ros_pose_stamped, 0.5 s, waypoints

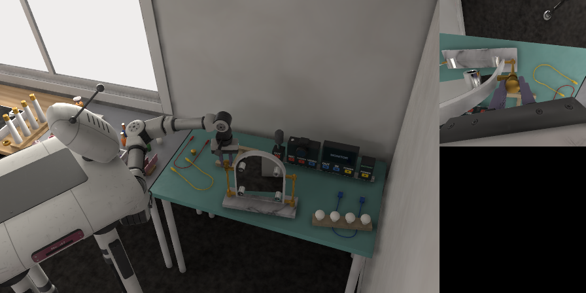R 693 67 234, 0 0 -100, -77 64 0, 26. Base. Camera 17 -985 1415, 40 64 -66, 81 -58 -8
pose: {position: {x: 0.6927, y: 0.0674, z: 0.2343}, orientation: {x: -0.426, y: 0.905, z: 0.000, w: 0.000}}
gripper: {position: 0.0258}
base: {forward: 0.0000, left: 0.0000, turn_left: 0.000}

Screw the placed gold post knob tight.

pose: {position: {x: 0.6928, y: 0.0663, z: 0.2343}, orientation: {x: 0.150, y: 0.989, z: 0.000, w: 0.000}}
gripper: {position: 0.0180}
